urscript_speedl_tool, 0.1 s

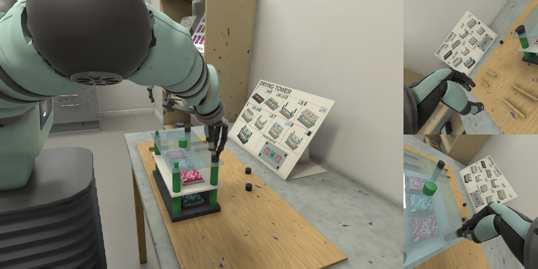R 42 266 567, 1 100 -1, 58 0 82, 0, tips 11 30 104, 20 42 105, 5 41 103. L -158 238 959, 1 100 0, -98 1 -19, 37, tips 12 -14 104, 20 -64 105, 5 -64 105. Base. Camera 450, 1 37 93, 100 -3 0

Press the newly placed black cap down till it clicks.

speedl(in_tool([-0.001, 0.006, -0.051, 0.00, 0.00, 0.00]), a=5) # right
rq_move(255) # right
set_thumb([0.001, 0.014, -0.006]) # right
set_index([0.000, 0.000, 0.000]) # right
set_middle([0.000, 0.000, 0.000]) # right
speedl(in_tool([0.000, -0.005, 0.004, 0.00, 0.00, 0.00]), a=5) # left
rq_move(138) # left
set_thumb([0.000, 0.000, 0.000]) # left
set_index([0.000, 0.000, 0.000]) # left
set_middle([0.000, 0.000, 0.000]) # left
set_base([0.000, 0.000, 0.00])
